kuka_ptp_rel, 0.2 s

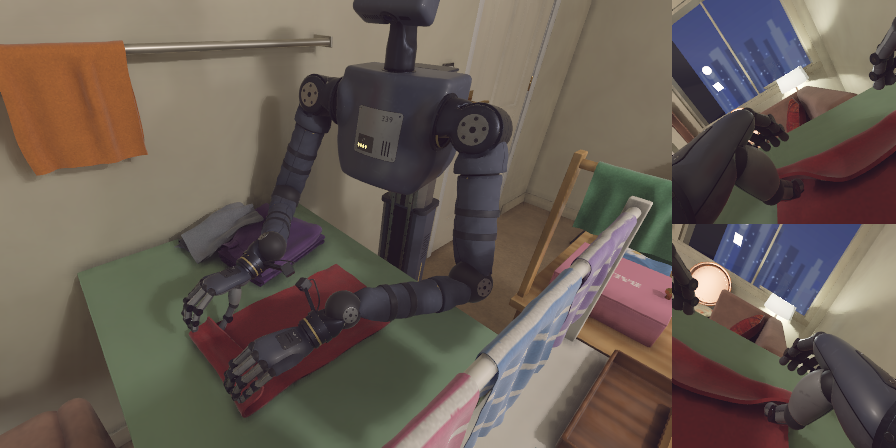R joints 13 16 -41 99 -38 -50 71, 589 -82 848, 58 8 -81, 81 -14 57, 54, tips 15 12 124, 21 81 125, 4 81 125, -13 82 122, -27 84 109. L joints 14 17 -30 94 -4 -27 35, 617 84 847, 52 -26 -81, -81 13 -57, 54, tips 15 -12 124, 21 -81 125, 4 -81 125, -13 -82 122, -28 -84 110. Torso joints 730. Base. Camera 827 459 1441, -66 -54 -53, -65 76 3

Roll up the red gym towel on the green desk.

R: PTP_REL {A1 0.39, A2 0.31, A3 0.04, A4 1.51, A5 4.73, A6 -2.52, A7 -2.79}
R: GRIP(58.1)
R: SET_thumb({thumb_x 0.0, thumb_y -1.0, thumb_z 0.0})
R: SET_index({index_x 0.0, index_y 1.6, index_z 0.0})
R: SET_middle({middle_x 0.0, middle_y 1.6, middle_z 0.0})
R: SET_ring({ring_x 0.0, ring_y 1.6, ring_z 0.0})
R: SET_little({little_x -0.3, little_y 1.0, little_z 0.0})
L: PTP_REL {A1 0.66, A2 1.18, A3 -0.84, A4 1.46, A5 2.56, A6 -3.59, A7 -0.11}
L: GRIP(58.1)
L: SET_thumb({thumb_x -0.3, thumb_y 1.0, thumb_z 0.0})
L: SET_index({index_x 0.0, index_y -1.6, index_z 0.0})
L: SET_middle({middle_x 0.0, middle_y -1.1, middle_z 0.0})
L: SET_ring({ring_x 0.0, ring_y -1.6, ring_z 0.0})
L: SET_little({little_x -0.1, little_y -1.0, little_z 0.0})
